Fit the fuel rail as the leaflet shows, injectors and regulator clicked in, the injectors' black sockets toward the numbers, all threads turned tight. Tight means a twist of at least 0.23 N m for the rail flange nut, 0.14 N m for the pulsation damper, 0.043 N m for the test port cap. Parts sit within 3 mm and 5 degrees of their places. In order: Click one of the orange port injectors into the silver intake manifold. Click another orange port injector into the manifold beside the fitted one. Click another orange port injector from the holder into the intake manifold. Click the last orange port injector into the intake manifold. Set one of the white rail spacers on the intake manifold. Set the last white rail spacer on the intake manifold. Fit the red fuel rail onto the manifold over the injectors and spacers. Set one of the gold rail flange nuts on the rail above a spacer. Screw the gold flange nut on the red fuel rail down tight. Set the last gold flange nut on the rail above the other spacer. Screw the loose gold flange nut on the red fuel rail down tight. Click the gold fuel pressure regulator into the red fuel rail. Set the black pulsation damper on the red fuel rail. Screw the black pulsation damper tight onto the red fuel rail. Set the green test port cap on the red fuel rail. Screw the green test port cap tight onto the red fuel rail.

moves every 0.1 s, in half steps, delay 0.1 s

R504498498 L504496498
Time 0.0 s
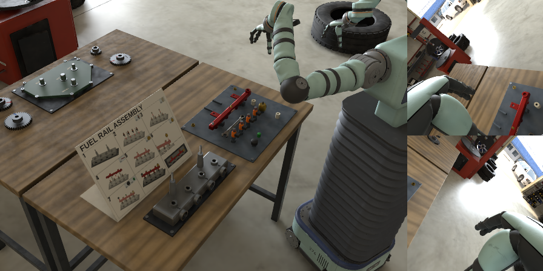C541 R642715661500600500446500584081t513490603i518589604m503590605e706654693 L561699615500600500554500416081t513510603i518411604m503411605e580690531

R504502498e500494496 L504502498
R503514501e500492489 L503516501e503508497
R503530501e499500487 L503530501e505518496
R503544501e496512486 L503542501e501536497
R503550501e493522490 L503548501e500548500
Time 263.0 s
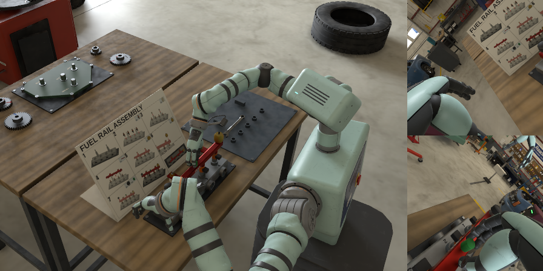C541 R500755511500600494460495408022t513523605i521558606m505557606e563712585 L477724423500600500588500452081t513510603i518411604m503411605e534716359

R507496471e489488485
R527494477
R539494490t500501500
R535496506
R521498524t503504499
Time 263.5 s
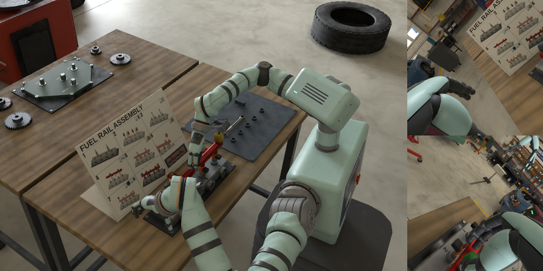C541 R504755507500600494460495408022t511521605i520555605m505555605e562710583 L477724423500600500588500452081t513510603i518411604m503411605e534716359

R498500529
R477500527t501500500
R467500514t500499500
R469498498m499494499
R481498495m500498500
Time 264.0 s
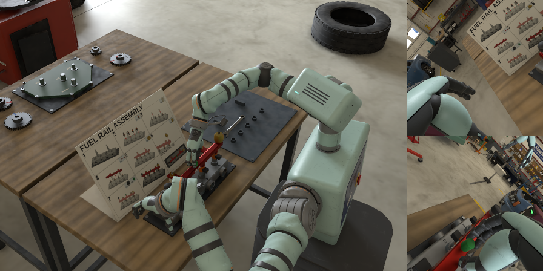C541 R500755512500600494460495408021t513523604i521558606m506556605e563712585 L477724423500600500588500452081t513510603i518411604m503411605e534716359

hold
R503496501m500501500
hold
R504496500
R506496498503500501500
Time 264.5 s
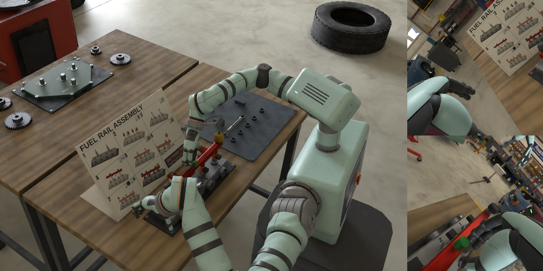C541 R498755511500600494460495408020t513523604i520555605m505556605e562712583 L477724423500600500588500452081t513510603i518411604m503411605e534716359

R509496496504500500500
R515496495504500500500
R517496495506500499500
R515496494506500499500
R513496494504500500500
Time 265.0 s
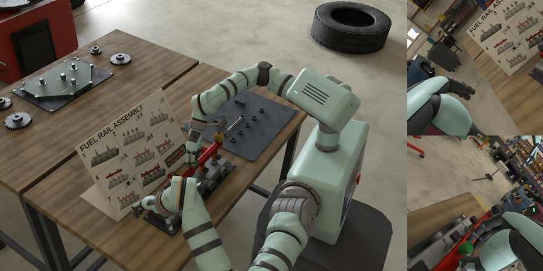C541 R501755510500600499460499408020t513523604i520555605m505556605e562709583 L477724423500600500588500452081t513510603i518411604m503411605e534716359

hold
R504496500
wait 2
R503498501t500502500i500497500m500498500
R503500501t500505500i500495500m500495500
Ri500495500
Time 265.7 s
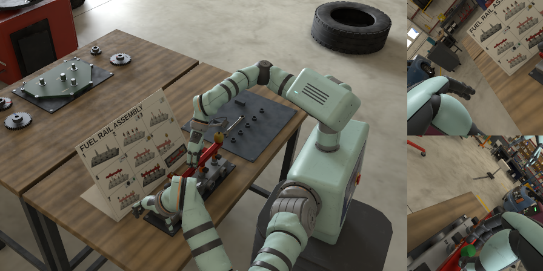C541 R502755510500600500460500408019t513523604i520555605m505556605e562708582 L477724423500600500588500452081t513510603i518411604m503411605e534716359

Rt500504500i500494500m500495500
Rt500504500i500494500m500495500
Rt500501500i500499500m500499500
Rt500506498i499497498m500498498
Rt501512496i498495497m500496497
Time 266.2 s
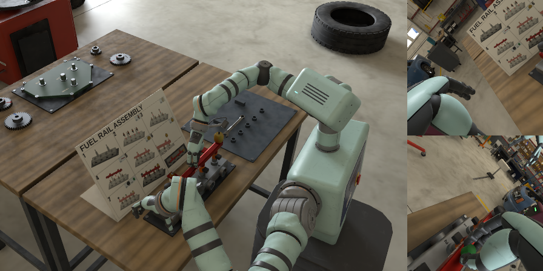C541 R502755509500600500460500408010t513527605i521549606m505550606e562708582 L477724423500600500588500452081t513510603i518411604m503411605e534716359

Rt501515495i498493497m500494497
hold
R504496500501504502500i499492497m499494497
R504496500500526500500
R503496501500550500500
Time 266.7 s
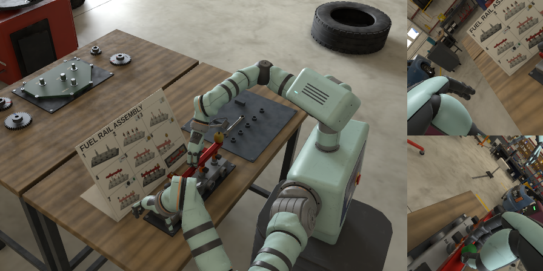C541 R502755510500600501456500410008t513529604i520548605m505550604e562708583 L477724423500600500588500452081t513510603i518411604m503411605e534716359

R503496501500560500500e512438497
R503496501500562500500
R503496501500562500500
R503496501500562500500t505513495i498494498m500494498
R501494502500564500500
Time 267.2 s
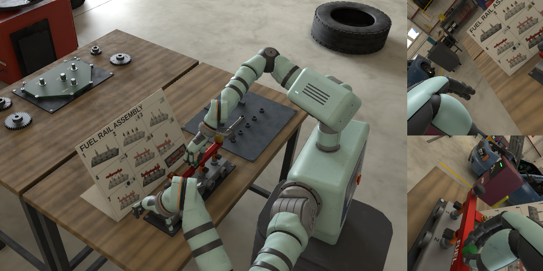C541 R502755509500600501415501448006t510530604i521547605m505550604e564693581 L477724423500600500588500452081t513510603i518411604m503411605e534716359

R501496502500564500500
R503496501500564500500
R501494502500564500500t508513496m500492497
R501496502500564500500
R503496501500564500500t510513496i497493498m500494498
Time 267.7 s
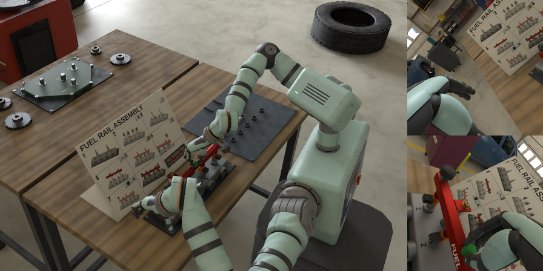C541 R502755510501600501400501505006t508530603i521548605m505549604e561683570 L477724423500600500588500452081t513510603i518411604m503411605e534716359

R503496501500564500500
R503496501500560500500
R503496501500536500500t511514495i498493497
R503496503501512502500
hold
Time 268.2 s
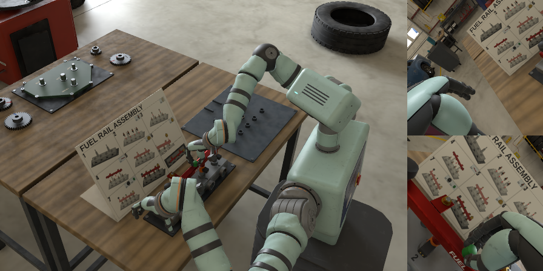C541 R502755509500600500413500548006t508529604i520547605m505550605e558675554 L477724423500600500588500452081t513510603i518411604m503411605e534716359

hold
hold
Rt510514495i497491496m500497498
Rt508511497i498493498m500498499
Rt503504499i499498499m500499499
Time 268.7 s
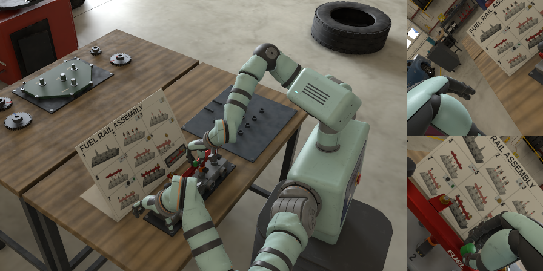C541 R502755510500600501413500549006t510529604i521549605m505547604e558675554 L477724423500600500588500452081t513510603i518411604m503411605e534716359

Rt500499500i500501500m500501500
Rt500499500i500501500m500501500
Rt501498500i500502500m500502500
R504496498t501498500i500503500m500503500
Rt502496500i500505500m500506500
Rt502497500m500507501
Rt502498500m500505501
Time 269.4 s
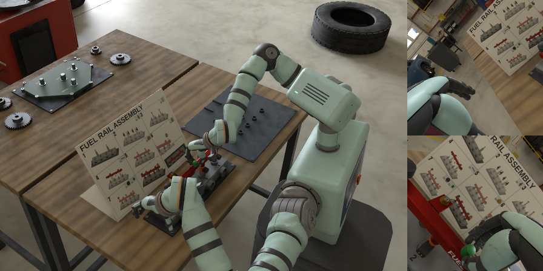C541 R502755509500600501413500549016t510524604i521554605m505552604e558675554 L477724423500600500588500452081t513510603i518411604m503411605e534716359

Ri499501500m500502501
Rt501500500
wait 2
R503488501t501494500i500506500m500505500
R504478500t501489500i500511500m500511500
R506470504t500484500i500515500m500516500
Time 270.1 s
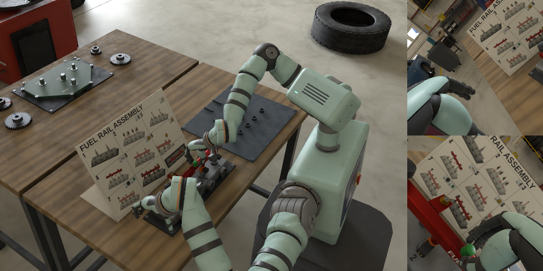C541 R502754510500600500413500549022t512522604i520557605m505557606e558675554 L477724423500600500588500452081t513510603i518411604m503411605e534716359

R508462509t500485500i500515500m500515500
R516450517
R527440527
R541438545
R555438561t500499500
